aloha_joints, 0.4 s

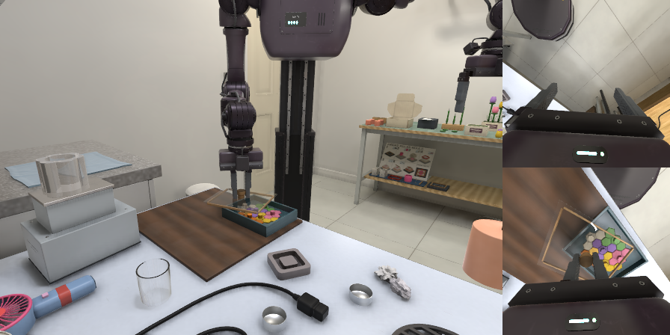R joints -10 1 -4 98 -14 -87 7, 394 -183 79, 0 0 -100, -20 98 0, 23. L joints -14 105 -3 116 -68 6 119, 361 423 305, 0 0 -100, 0 100 0, 110. Torso joints 873. Base. Camera 1109 -116 370, -96 -5 -29, -5 100 0
[-0.245, 1.829, -0.047, 2.024, -1.194, 0.098, 2.069, 1.00, -0.178, 0.023, -0.073, 1.704, -0.250, -1.518, 0.119, 0.21, 0.873, 0.000, 0.000, 0.000]

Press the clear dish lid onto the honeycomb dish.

[-0.242, 1.829, -0.049, 2.027, -1.195, 0.097, 2.070, 1.00, -0.125, 0.033, -0.253, 1.635, -0.038, -1.505, 0.404, 0.00, 0.873, 0.000, 0.000, 0.000]
